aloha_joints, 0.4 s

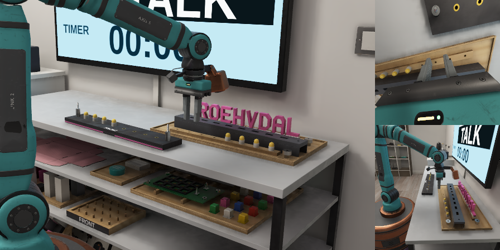R joints -5 -3 116 0 68 -23, 596 51 82, -1 0 -100, -47 88 1, 29. Base. Camera 14 -1197 416, 40 88 -25, 91 -41 3
[-0.094, -0.054, 2.019, 0.006, 1.179, -0.396, 0.27, 0.000, 0.000, 0.000]

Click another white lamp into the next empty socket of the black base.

[0.034, 0.067, 1.899, -0.003, 1.174, -0.529, 0.27, 0.000, 0.000, 0.000]
